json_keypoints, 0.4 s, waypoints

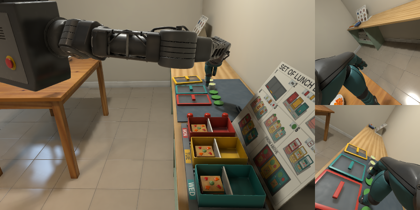R 526 -524 116, 6 10 -99, 94 33 9, 32, tips 15 15 125, 15 79 125, 6 44 74, -10 40 66. L 380 382 237, 0 0 -100, -100 0 0, 96, tips 15 12 123, 21 -106 124, 4 -106 125, -13 -107 122. Base. Camera -469 -824 495, 77 45 -44, 49 -87 -3
{"right": {"points": [519.4, -536.1, 235.1, 501.9, -532.8, 113.6, 550.7, -515.9, 118.2], "thumb": [15.1, 14.5, 124.5], "index": [15.0, 79.2, 125.5], "middle": [6.1, 43.6, 74.1], "ring": [-9.8, 40.1, 66.2]}, "left": {"points": [380.2, 381.7, 357.2, 322.1, 381.7, 237.2, 438.1, 381.8, 237.2], "thumb": [15.0, 12.0, 123.1], "index": [21.1, -105.7, 124.2], "middle": [4.0, -106.2, 125.3], "ring": [-12.5, -106.9, 121.5]}, "base": [0.0, 0.0, 0.000]}

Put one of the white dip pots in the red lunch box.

{"right": {"points": [641.5, -502.7, 234.2, 632.4, -482.4, 113.5, 683.7, -488.3, 119.8], "thumb": [15.2, 14.5, 124.6], "index": [15.1, 79.3, 125.5], "middle": [6.1, 43.6, 74.5], "ring": [-9.9, 40.6, 66.1]}, "left": {"points": [380.3, 381.9, 357.3, 322.3, 381.8, 237.3, 438.3, 381.9, 237.3]}, "base": [0.1, 0.0, 0.000]}
